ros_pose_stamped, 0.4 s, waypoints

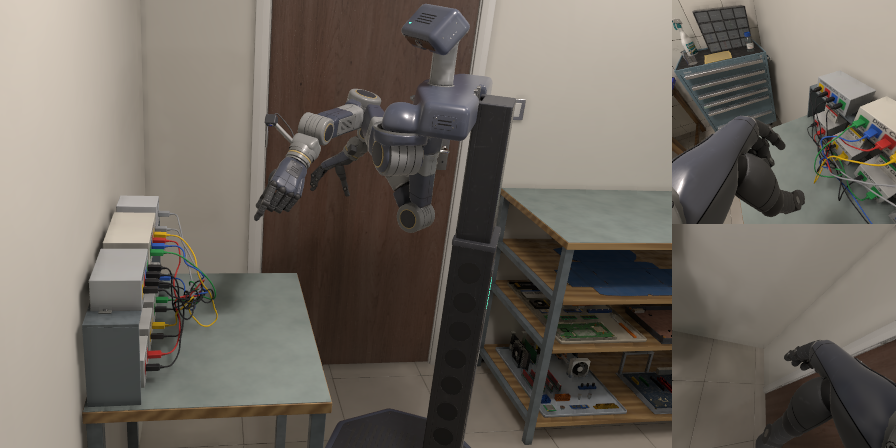R 390 -280 134, 0 0 -100, 100 0 0, 96, tips 15 -12 123, 21 106 124, 4 106 125, -13 107 122, -28 104 102. L 346 410 296, 49 19 -85, 36 -93 0, 39, tips 15 -9 124, 15 -84 126, 7 -43 74, -10 -40 66, -21 -39 59. Base. Camera -224 1760 834, 26 -90 -36, -95 -30 8
right_pose: {position: {x: 0.3899, y: -0.2800, z: 0.1336}, orientation: {x: -0.707, y: -0.707, z: -0.001, w: 0.000}}
right_gripper: {position: 0.0960}
right_thumb: {thumb_x: 0.0149, thumb_y: -0.0120, thumb_z: 0.1231}
right_index: {index_x: 0.0211, index_y: 0.1057, index_z: 0.1242}
right_middle: {middle_x: 0.0040, middle_y: 0.1063, middle_z: 0.1253}
right_ring: {ring_x: -0.0125, ring_y: 0.1067, ring_z: 0.1216}
right_little: {little_x: -0.0282, little_y: 0.1044, little_z: 0.1022}
left_pose: {position: {x: 0.3461, y: 0.4096, z: 0.2956}, orientation: {x: -0.946, y: -0.175, z: -0.269, w: 0.051}}
left_gripper: {position: 0.0394}
left_thumb: {thumb_x: 0.0149, thumb_y: -0.0093, thumb_z: 0.1243}
left_index: {index_x: 0.0151, index_y: -0.0841, index_z: 0.1257}
left_middle: {middle_x: 0.0066, middle_y: -0.0433, middle_z: 0.0739}
left_ring: {ring_x: -0.0096, ring_y: -0.0400, ring_z: 0.0661}
left_little: {little_x: -0.0214, little_y: -0.0394, little_z: 0.0594}
base: {forward: 0.0000, left: 0.0000, turn_left: 0.000}

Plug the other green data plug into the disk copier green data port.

right_pose: {position: {x: 0.3898, y: -0.2796, z: 0.1334}, orientation: {x: -0.707, y: -0.707, z: -0.001, w: 0.000}}
left_pose: {position: {x: 0.3427, y: 0.4060, z: 0.2960}, orientation: {x: -0.947, y: -0.172, z: -0.267, w: 0.049}}
left_gripper: {position: 0.0397}
left_thumb: {thumb_x: 0.0155, thumb_y: -0.0089, thumb_z: 0.1242}
left_index: {index_x: 0.0152, index_y: -0.0843, index_z: 0.1257}
left_middle: {middle_x: 0.0066, middle_y: -0.0433, middle_z: 0.0735}
left_ring: {ring_x: -0.0097, ring_y: -0.0408, ring_z: 0.0655}
left_little: {little_x: -0.0213, little_y: -0.0395, little_z: 0.0594}
